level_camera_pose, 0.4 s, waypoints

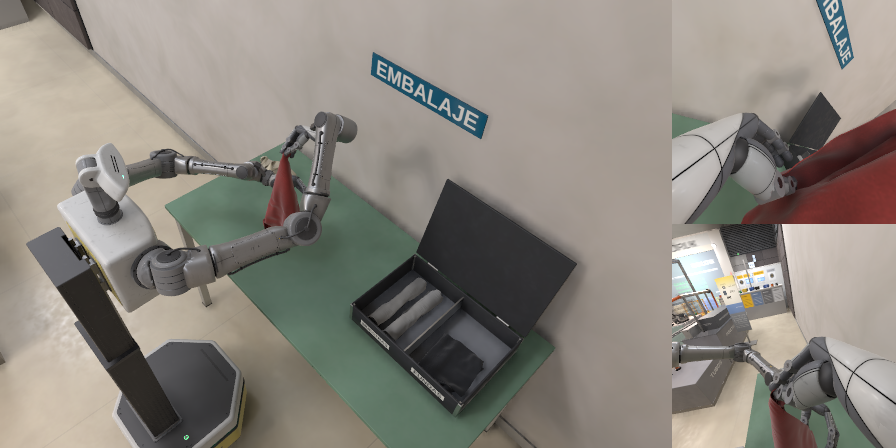R -142 1085 1294, -66 71 -26, -36 1 93, 0, tips 18 50 134, 30 54 136, 6 54 137, -11 51 132. L -111 1349 1334, 46 21 -86, -88 0 -47, 22, tips 15 -32 134, 25 -69 136, 6 -70 135, -11 -70 131. Base. Camera 1603, 2 75 67, 100 -2 0
R465771574434571474464501593000t500500500i500500500m500500500r500500500 L472837583546521414412500453022t500500500i500500500m500500500r500500500 B500500500

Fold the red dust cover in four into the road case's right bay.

Rt503526487i491484493m500489494 L471838585546521414412500453017t501494499i500504500m500502500r500506500
